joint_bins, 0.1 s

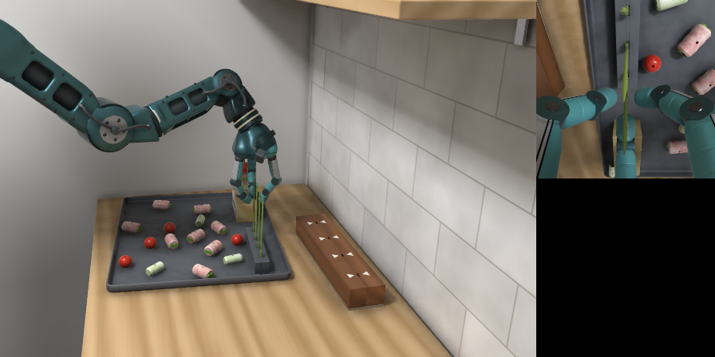R joints -22 39 67 -33 -83 -126, 604 152 118, 0 0 -100, -82 57 0, 20, tips 0 -18 153, 16 9 152, -16 9 152. Torso joints 777. Base. Camera 355 -980 587, 22 91 -35, 97 -24 1

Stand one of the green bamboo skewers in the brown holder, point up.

128 127 122 127 134 132 35 128 128 128 128 128 128 128 128 128 128 128 128 128
